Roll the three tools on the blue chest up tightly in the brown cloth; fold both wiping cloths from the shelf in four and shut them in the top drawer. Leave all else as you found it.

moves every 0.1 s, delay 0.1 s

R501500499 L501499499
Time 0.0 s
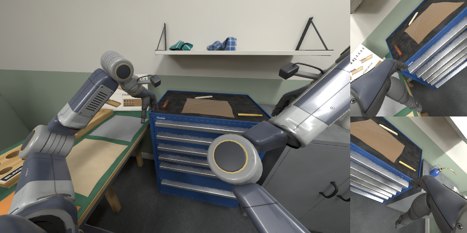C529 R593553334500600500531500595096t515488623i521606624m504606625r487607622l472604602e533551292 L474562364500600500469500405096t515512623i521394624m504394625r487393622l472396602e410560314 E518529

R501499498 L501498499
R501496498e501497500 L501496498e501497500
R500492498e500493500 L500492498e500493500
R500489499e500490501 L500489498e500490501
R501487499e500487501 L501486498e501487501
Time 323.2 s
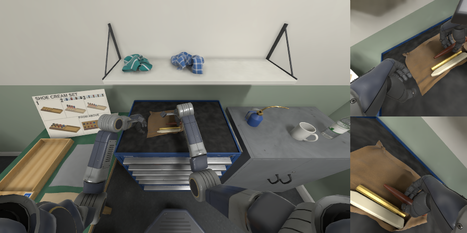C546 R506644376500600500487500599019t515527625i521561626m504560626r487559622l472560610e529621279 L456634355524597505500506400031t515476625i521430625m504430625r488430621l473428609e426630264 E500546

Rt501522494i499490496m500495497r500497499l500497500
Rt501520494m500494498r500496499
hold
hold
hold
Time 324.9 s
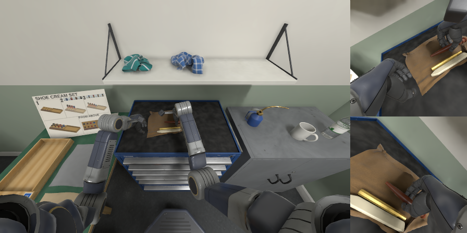C546 R502642377500600500487500599017t517529624i520562625m504560625r487557622l472557610e527619281 L456634355524597505500506400031t515476625i521430625m504430625r488430621l473428609e426630264 E500546

R492499501
R492499501
R494502501
R496505500
R498504499
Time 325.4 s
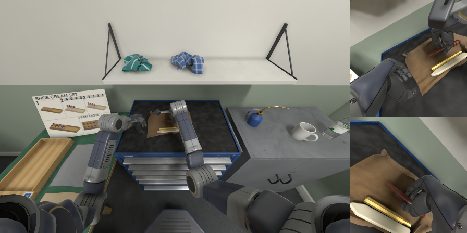C546 R498643378500600500487500599017t517529624i520562625m504560625r487557622l472557610e526618282 L456634355524597505500506400031t515476625i521430625m504430625r488430621l473428609e427630264 E500546

R500501499
hold
hold
R501499499500495500500
R501500499500489500500
R501500499500488500500
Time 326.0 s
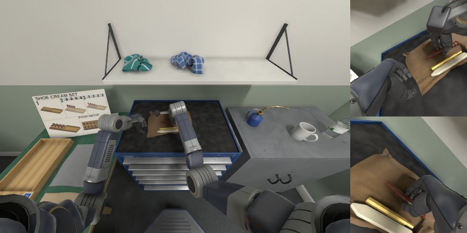C546 R497644378500600500481500598017t517529624i520562625m504560625r487557622l472557610e526618282 L456634355524597505500506400031t515476625i521430625m504430625r488430621l473428609e427630264 E500546

R502500499500489500500
R501500499500493500500
hold
hold
Rt500514496i500492498m500497499r500497499
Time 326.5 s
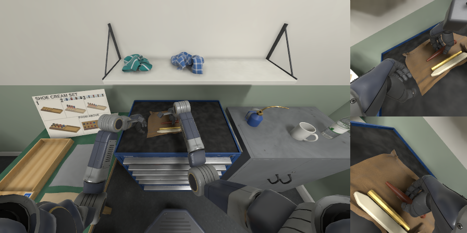C546 R497644378501600500469500595017t517529624i520562625m504560625r487557622l472557610e527618283 L456634355524597505500506400031t515476625i521430625m504430625r488430621l473428609e426630264 E500546

Rt500505499i500497500m500499500r500499500
Rt500499500i500501500m500501500r500501500l500501500
R501500499t500498500i500502500m500502500r500503500l500503500
Rt500497500i500503500m500504500r500504500l500504500
Rt500496500i500504500m500505500r500505500l500505500
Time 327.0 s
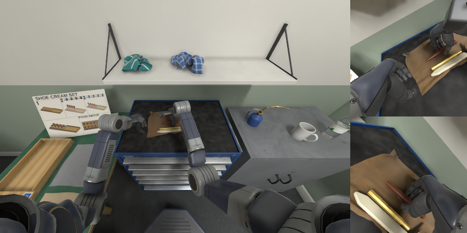C546 R497644378501600500469500595022t517527625i520564626m504562625r487560622l472560610e527618283 L456634355524597505500506400031t515476625i521430625m504430625r488430621l473428609e426630264 E500546

Rt499496500i500505500m500507500r501509499l501509500
Rt499498500r500509499
Rt499500500l500508500
hold
Rt499501500
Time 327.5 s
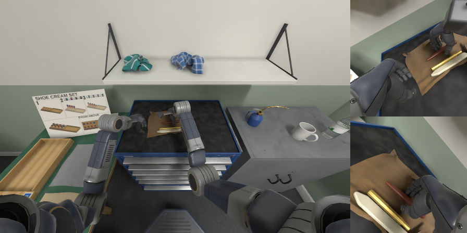C546 R497644378501600500469500595030t516524625i520569626m504569625r487570621l472570610e527618283 L456634355524597505500506400031t515476625i521430625m504430625r488430621l473428609e426630264 E500546

hold
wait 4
R501488498505501504500
R501478496509503507500
R499482493512505507500
R497490490513506506500
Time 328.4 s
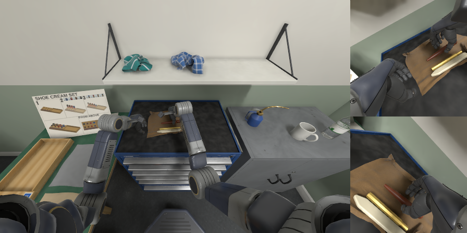C546 R497638377494599510472489595030t515524625i520569626m504569625r487570621l472571610e529622278 L456634355524597505500506400031t515476625i521430625m504430625r488430621l473428609e426630263 E500546

R495494486514506506500
R493496483514506506500
R493497481514506506500
R494499480513506506500
R496505482510504505500
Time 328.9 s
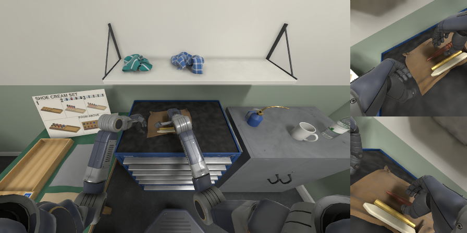C546 R493635370485592537486461591030t515524625i520569626m504569625r487570621l472571610e535632261 L456634355524597505500506400031t515476625i521430625m504430625r488430621l473428609e426630264 E500546

R499509486507502503500
R501507493504501501500
hold
R500501499
hold
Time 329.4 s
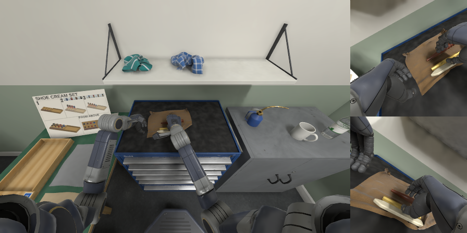C546 R492638366483587546491453588030t515524625i520569626m504569625r487570621l472571610e538634255 L456634355524597505500506400031t515476625i521430625m504430625r488430621l473428609e426630264 E500546

hold
R501501499
R501503499
R501503501500501500500
R501501503
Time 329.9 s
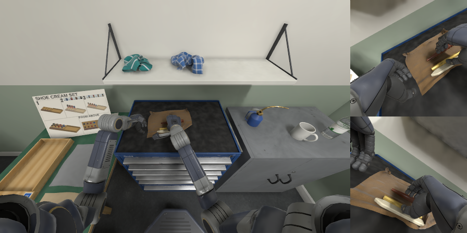C546 R492639366484588545491453588030t515525625i520569626m504569625r487570621l472571610e538634255 L456634355524597505500506400031t515476625i521430625m504430625r488430621l473428609e426630264 E500546

R500500504
R500500504
R500500505
R500500505
R501500504
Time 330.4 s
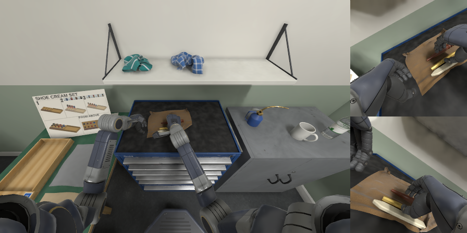C546 R492640369484588545491453588030t515525625i520569626m504569625r487570621l472571610e537633257 L456634355524597505500506400031t515476625i521430625m504430625r488430621l473428609e426630264 E500546

R501500504
R501500505
R500500505t500499499
R500500504
R500500503
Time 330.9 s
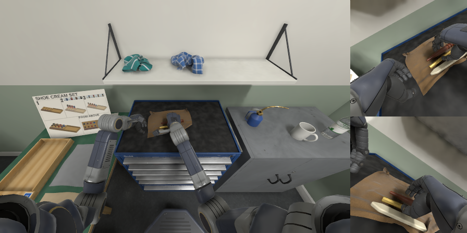C546 R492640372484588545491453588030t515524624i520569626m504569625r487570621l472571610e536633259 L456634355524597505500506400031t515476625i521430625m504430625r488430621l473428609e426630264 E500546

R500500502
hold
Rt499500501
hold
hold
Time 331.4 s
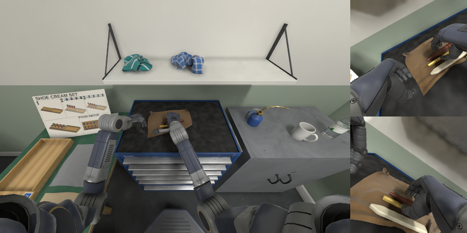C546 R491640373484588545491453588030t515524624i520569626m504569625r487570621l472571610e535632260 L456634355524597505500506400031t515476625i521430625m504430625r488430621l473428609e426630264 E500546

R501500501
R501500503
R501500503
R501500503
hold
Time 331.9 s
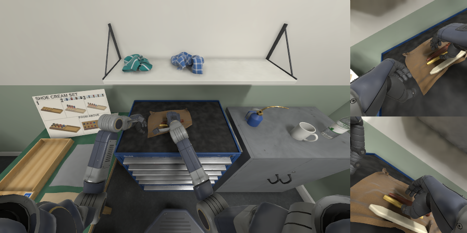C546 R491640375484588545491453588030t515524625i520569626m504569625r487570621l472571610e535632261 L456634355524597505500506400031t515476625i521430625m504430625r488430621l473428609e426630264 E500546

hold
hold
hold
hold
R501489497496497499500t500502500i501497500r500495500l500496500 Lt500496499i500502500r500503500l500503500
R502479496492495497500t501511498i500492498m500497499 Lt500488498i500506499m500502500
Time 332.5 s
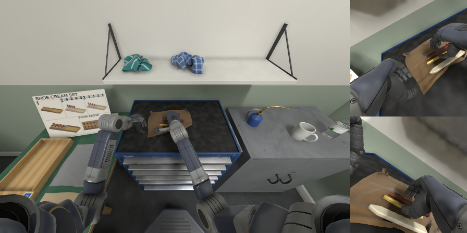C546 R492639374484589543490456589030t515524625i521569626m504569625r487569621l472571610e534631262 L456634355524597505500506400030t515475625i521431625m504430625r488431621l473429609e426630264 E500546

R505481496492493497500t502524493i500486496m501493498 Lt500496499i500502500m501500500
R510490496493491496500t504534486i499481493m501489497 Lt501490498i500505499m501503500
R514494497494490496500t500495501i500503501m500501501 Lt500504501i500499500m500502500
R518495498494490497500t500497502i500501501m500500501
R521496498493491497500t499483506i501507503m500503502
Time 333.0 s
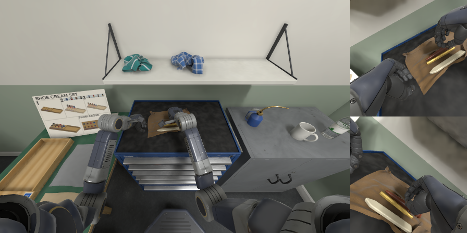C546 R497633372485595528472469591008t516539621i521560624m504564625r487565621l472567610e535629269 L456634355524597505500506400021t515470624i521434625m504433625r488433621l473431609e426630264 E500546

R521497498493491497500e500494514 L501500499500499501500
R519497498494490496500 L503501499499498503500
R516499497495490496500i500502500 L506503499498497505500
R515499497495490496500 L507503500498495506500
R515500497495490495500 L508503499498495506500
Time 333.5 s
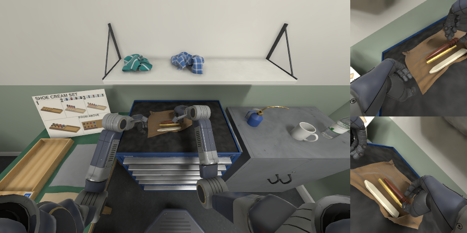C546 R507632371488598514453482586019t515530624i521564625m504564625r487565621l472567610e536626276 L458635355518598504505503400024t515472624i521434625m504433625r488433621l473431609e427629266 E500546

R514500497496490495500 L507504499498495506500
R512501496496490495500 L506504500498495507500
R512502497496490495500 L507504499498496507500
R512503497495490496500 L507503499499496506500
R511503496495490496500 L506503499499495506500
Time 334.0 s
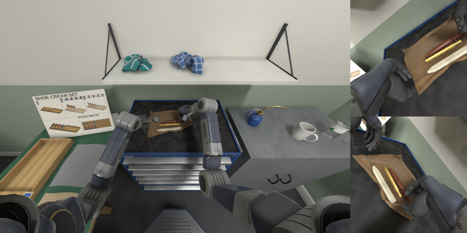C546 R515634369496600504436494576020t515530624i521564625m504564625r487565621l472567610e538622283 L461638355506600502513501401024t515472624i521434625m504433625r488433621l473431609e428628270 E500546

R509503496496491496500 L506503500498496506500
R506502498498495497500 L504502499
L501500499500499501500
hold
hold
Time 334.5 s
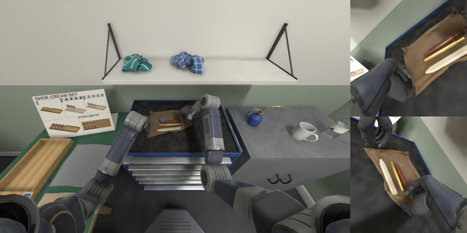C546 R517635368500600500429500571020t515530624i521564625m504564625r487565621l472567610e539621285 L462639355500600500518500402024t515472624i521434625m504433625r488433621l473431609e429627273 E500546

R499500498504499499500r500498500l500497500 L504502499500501500500
R498502498507499499500t500505499i500498500m500499500 L506504499500502500500
R497504498508499499500t500502500m500498500 L506505499
R497505498508498499500t500507498i500497499m500498499 L505505499500501500500
R497508498508498499500t500498500i499500500m499500500 L504506500500502500500
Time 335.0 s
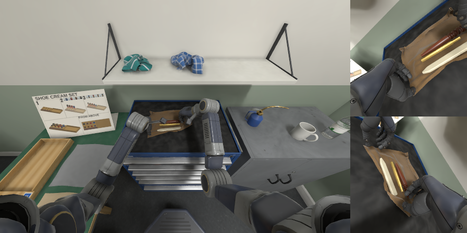C546 R516636369502599511428493569015t515533624i521562625m504563625r487563621l472564610e540625280 L464641355500600500515500401024t515472624i521434625m504433625r488433621l473431609e430628272 E500546

R498510499508498499500t500498500i500500501m499500500 L503507500
R498514499506499499500t500497501 L502507499
R499517499504500499500 L501506498
R500511499502500500500i500500499 L500504499
R500503499m501500500
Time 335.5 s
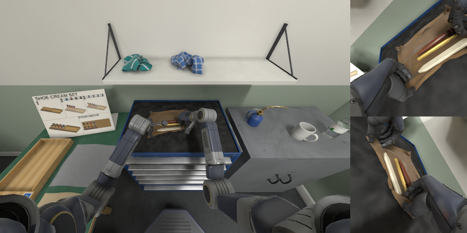C546 R515644369503598521426488567016t515532624i521562626m503563625r487563621l472564610e542629274 L465645356500600500514500401024t515472624i521434625m504433625r488433621l473431609e430629270 E500546

hold
Lt500501500
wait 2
Rt500504500i500496500m500495500r500495500l500494500 L500500500t500495500i500503500m500504500r500505500l500505500
R500498499 L500500501
Rt500504500i500496500r500495500l501493499 L500500501t500495500i500503500m500504500r500505500l500505500
Rt500504500i500496500m500495500r500495500l501493499 L500500501t500495500i500504500m500504500r500505500l500505500
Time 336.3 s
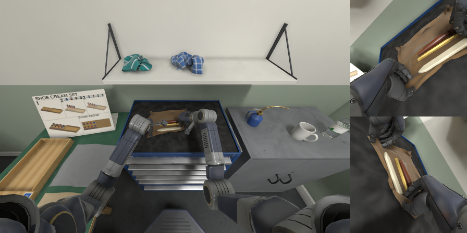C546 R515643369503598521427488567009t515535624i521559625m504559625r487559621l472559610e541628274 L465645356500600500514500401017t515469624i521436625m504437625r488438622l473436609e430628271 E500546

Rt500504500i500496500m500495500r500495500 L500500502t500496500m500504500r500505500l500505500
Rt500504500i500496500m500495500r500495500l500495500 L500500502t500496500i500504500m500504500r500505500l500505500
Rt500504500i500496500m500495500r500495500l500496500 L500500501t500495500i500504500m500504500r500505500l500505500
Rt500504500i500496500m500495500r500495500l500496500 L500500501t500495500i500504500m500504500r500505500l500505500
Rt500504500i500495500m500495500r500495500 L500500501t500495500i500504500m500504500r500505500l500505500
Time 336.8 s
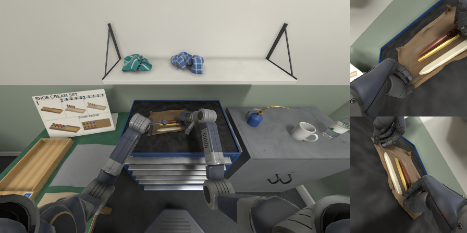C546 R515643369503598521426488567000t515540624i521554625m504552626r487552622l472551609e541628274 L465645358500600500514500401006t515463625i521442625m504443625r488445622l472443609e430628272 E500546

Rt500506500i500494500m500495500r500496500 L500500501t500495500i500504500m500504500r500505500l500505500
Rt500507499i500493498 Lt500494500i500505500m500505500r500505500l500505500
Rt500508497i499495498m500497498 Lt500493499i500505500m500505500r500504500l500504500
Rt501517494i499491497m500494497 Lt500492499i500506500m500506500r500503500
Rt502526490i498487495m500492495 Lt500497499i500507499m500506500
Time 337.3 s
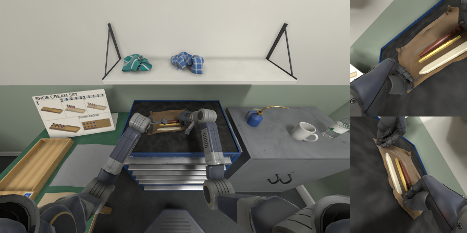C546 R515643369503598521426488567000t515538626i521550625m504549626r487547622l472549609e541628274 L465644358500600500514500401000t515460626i521446626m504447626r488452622l472450609e430628273 E500546

Rt502528489i498487495m501492496 L500501499t500496498m500504499
Lt501484496i499509497m501506498
Lt502474492i499511496m501507497
Lt503468488i498514494m501508496
hold
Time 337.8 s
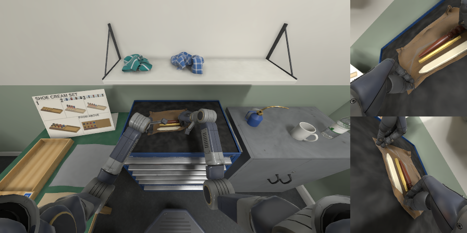C546 R515643369503598521427488567000t515541625i517553626m505547626r487547622l472549609e541628274 L465644358500600500514500401000t516461627i522449626m504451626r488453622l472451609e430628273 E500546

Lt502469488
hold
hold
hold
R503494496498506500500
R507489493496513501500 L500500498
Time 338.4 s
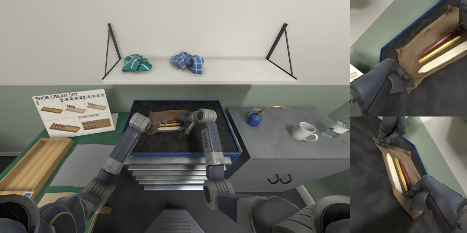C546 R515642369504598520429489570000t515541625i517553626m505547626r487547622l472549609e541628274 L465644358500600500514500401000t514460626i519448626m503451626r488453622l472451609e430628273 E500546

R507490492496515502500 L500499498
R507494492496514501500 L499499498
R508497492495514502500 L500498498
R508499491494515503500 L500498498
R507501491495515503500 L500497498
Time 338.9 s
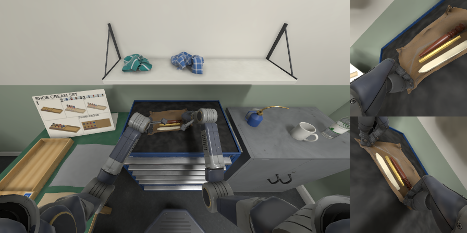C546 R520640364503600509452494588000t515541625i517553626m505547626r487547622l472549609e540629272 L465644358500600500514500401000t514460626i519447626m503451626r488453622l472451609e430628273 E500546

R507501491495514502500 L500497498
R507503490495514502500 L500497498
R506503490495513503500
R504502494497508502500 L500498499
hold
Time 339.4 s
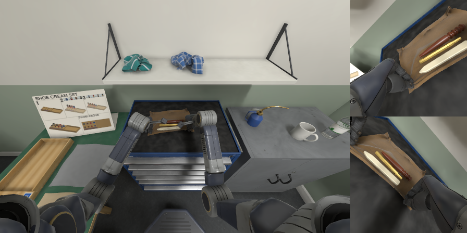C546 R523641360500600501474499597000t515541625i517553626m505547626r487547622l472549609e540630269 L464643358500600500514500401000t514460626i519447626m503451626r488453622l472451609e430627273 E500546

R501500499
hold
hold
hold
hold
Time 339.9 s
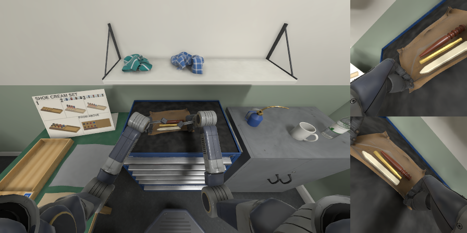C546 R523641360500600500474500597000t515541625i517553626m505547626r487547622l472549609e540630269 L464643358500600500514500401000t514460626i519447626m503451626r488453622l472451609e430627273 E500546

L499500499
hold
hold
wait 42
R500499495500501500500 L500499496500501500500
R500499491500503501500 L500499494500503499500
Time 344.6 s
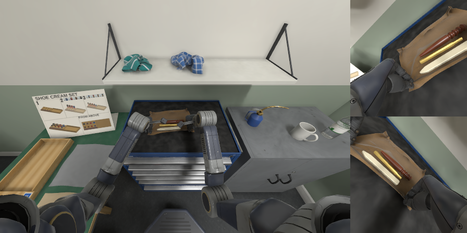C546 R523641359500600500474500597000t515541625i517553626m505547626r487547622l472549609e540630269 L464643357500600500514500401000t514460626i519447626m503451626r488453622l472451609e430628272 E500546

R500500489500504501500 L499499492500503499500
R501500489499504501500 L499499492501503499500
R501500490499503501500 L500499493501503499500
R501500491500503501500 L499499493500503500500
R501500490500503500500 L499499493500503500500
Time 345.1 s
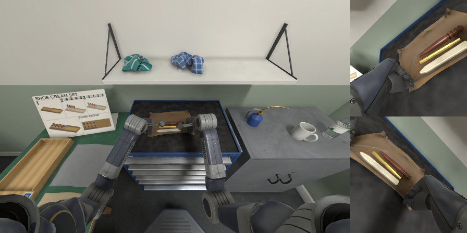C546 R522641354498600500481500598000t515541625i517553626m505547626r487547622l472549609e541632264 L464643354502600500508500400000t514460626i519447626m503451626r488453622l472451609e430629268 E500546

R500499490500503500500 L499499493500502499500e497501496
R500499490500503501500 L499499492500502499500
R500500490500504501500 L499499492500503499500
R501500490500504501500 L500499493500503499500
R501500490500503501500 L500499493500503500500
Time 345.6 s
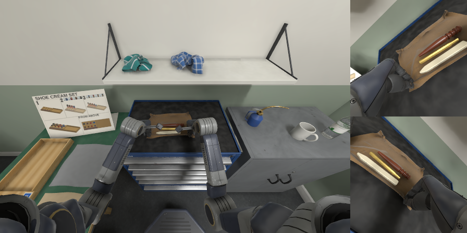C546 R522641349497600500488499599000t515541625i517553626m505547626r487547622l472549609e542634260 L463642351504600500503500400000t514460626i519447626m503451626r488453622l472451609e429631264 E500546

R501500490500503501500 L499499493500503500500
R500500490500503501500 L499499492500503499500
R500500490499503500500 L499499492500503499500
R500499491499503500500 L499499493500502499500
R500499494500502501500
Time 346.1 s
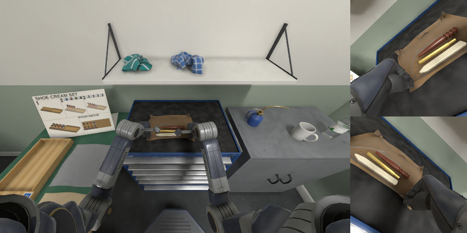C546 R522642345495600500494500600000t515541625i517553626m505547626r487547622l472549609e543635257 L463642347505600500497500400000t514460626i519447626m503451626r488453622l472451609e430632261 E500546

hold
hold
hold
hold
hold
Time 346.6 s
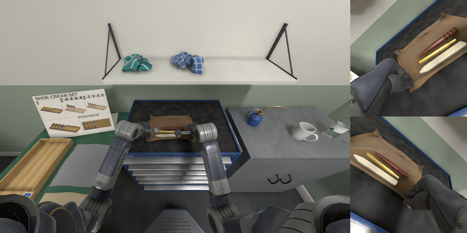C546 R522642344495600500495500600000t515541625i517553626m505543624r487547622l472549609e543635256 L463642347505600500497500400000t514460626i519447626m503451626r488453622l472451609e430632260 E500546

hold
hold
hold
hold
hold
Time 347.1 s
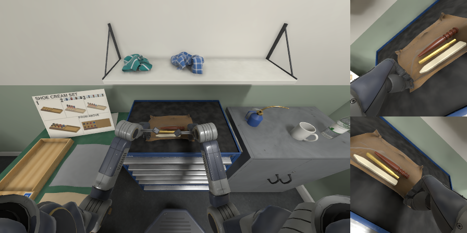C546 R522642344495600500495500600000t515541625i517553626m505543623r487547622l472549609e543635256 L463642347505600500497500400000t514460626i519447626m503451626r488453622l472451609e430632261 E500546

hold
hold
hold
hold
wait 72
R501496501499500500500 L500497501499501500500
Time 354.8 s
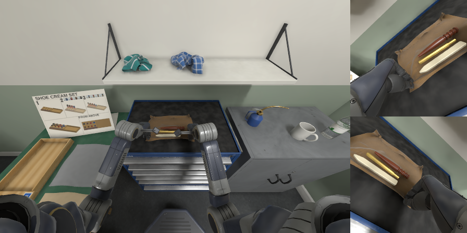C546 R522642344495600500495500600000t515542625i517553626m505543623r487547622l472549609e543635256 L463642347505600500497500400000t514460626i519447626m503450626r488453622l472451609e430632261 E500546

R501493503 L500494503498501500500
R501492505498500500500 L500493504498500500500
R501492506 L500493504498499501500
R501493506498500500500e490494512 L500493504498500501500
R502494505498500499500 L500494505497500500500
